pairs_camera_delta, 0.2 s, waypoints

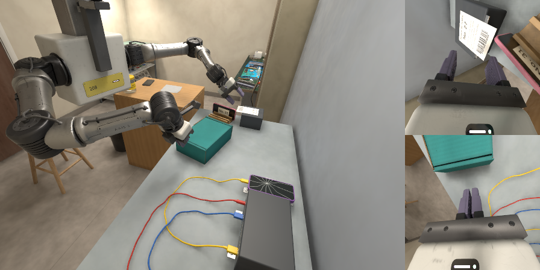R -69 19 664, 20 53 82, 83 35 -43, 3. L 188 -201 1022, 69 69 19, -65 49 58, 59. Base. Camera 1336, 5 -82 -57

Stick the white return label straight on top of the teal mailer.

R: position x=+0 y=+0 z=+0 grip=+3 | L: position x=+6 y=+8 z=+6 | base forward=+0 left=+0 turn_left=+0.0
